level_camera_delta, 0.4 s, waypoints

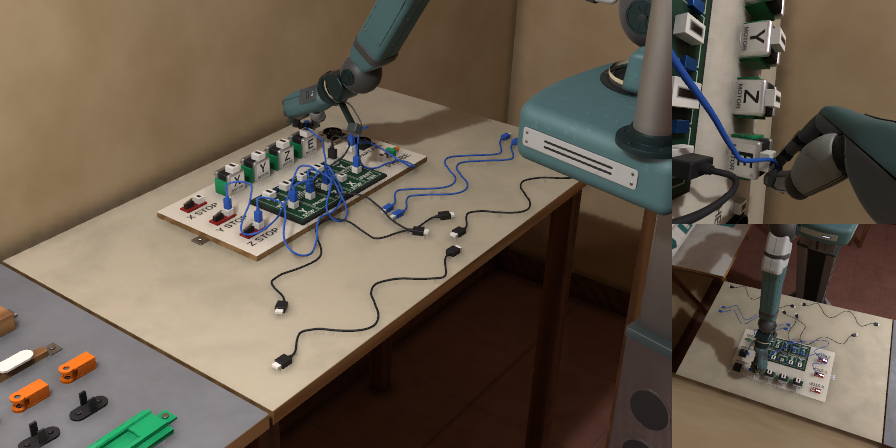R -67 795 1834, 2 74 68, -100 -2 6, 2, tips 17 34 125, 16 56 125, 6 45 63. Base. Camera 867, 0 49 87, 100 1 0

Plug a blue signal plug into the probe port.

R511440497497504502498t501506499i500496499m500500500 B500500500
